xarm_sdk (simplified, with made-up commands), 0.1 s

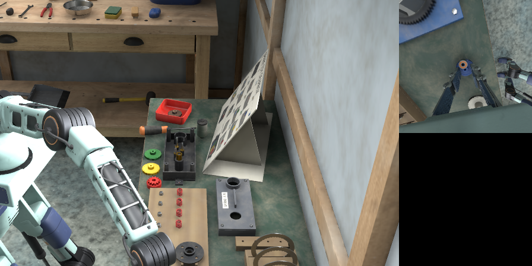R 583 -390 30, 0 0 -100, -99 -16 0, 30. Base. Camera 799 -1054 1051, -16 81 -56, 98 22 3
arm.set_servo_cartesian([582.9, -390.5, 29.8, 179.8, 0.3, -80.6])
arm.set_gripper_position(184)
base.move(0.0, 0.0, 0.0)

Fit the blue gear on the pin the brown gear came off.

arm.set_servo_cartesian([582.9, -390.6, 30.0, 179.8, 0.2, -80.6])
arm.set_gripper_position(0)
base.move(-0.1, 0.1, 0.0)
